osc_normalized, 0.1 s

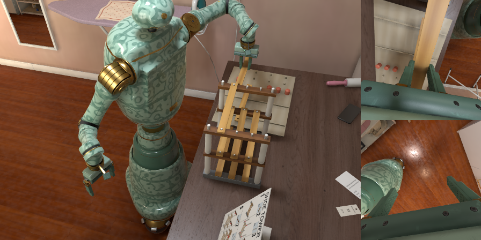R 139 -479 120, 0 0 -100, 0 -100 0, 110. L 319 370 284, 1 1 -100, -95 -30 -1, 29. Base. Camera 942 -946 1305, -45 56 -70, 80 60 -3

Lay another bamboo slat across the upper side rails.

[0.000, 0.000, 0.000, 0.000, 0.000, 0.000, -1.00, 0.065, -0.052, 0.136, -0.004, 0.005, 0.008, 1.00, 0.000, 0.000, 0.000]
